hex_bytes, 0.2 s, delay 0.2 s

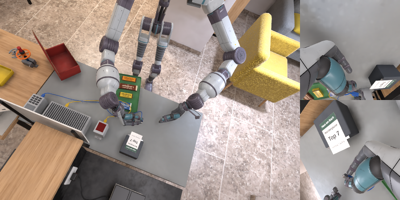R 133 1084 341, 98 20 0, -18 91 -37, 0, tips 22 43 153, 25 71 155, 9 55 79. L 286 1092 354, -92 7 -39, -4 -100 -9, 12, tips 21 -35 153, 23 -81 155, 9 -54 93. Base. Camera 1992, 17 90 41, 98 -18 0

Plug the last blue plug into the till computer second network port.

81983984784F8A69A2FFF8008008008008008008008008007AE7EB85A7F1802815E7B800800800800800800800800800800800800
